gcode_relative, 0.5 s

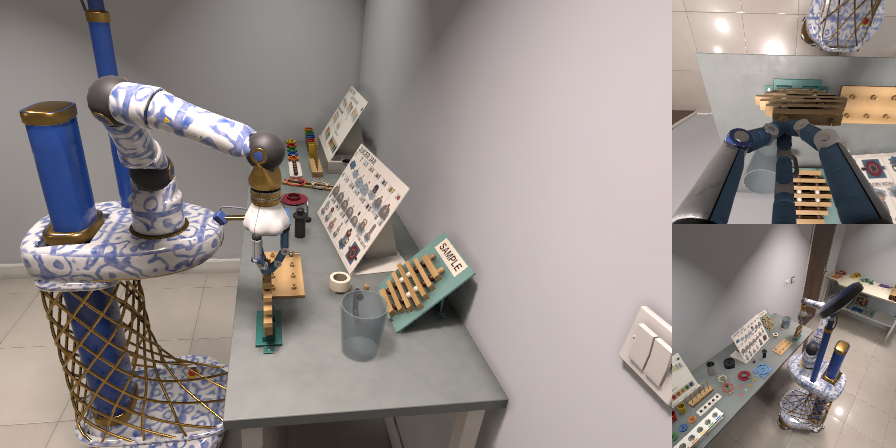R 366 -379 197, 0 -1 -100, 48 88 -1, 0, tips 0 -7 147, 7 4 147, -6 4 148. Base. Camera 376 -1176 701, 15 88 -45, 99 -14 5

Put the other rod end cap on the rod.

G91 G1 X48.9 Y33.3 Z45.6 A0.1 B0.3 C3.3 S0.0
M100 (thumb) 0.0 -4.8 0.0
M100 (index) 4.7 2.9 0.2
M100 (middle) -5.9 2.9 0.5
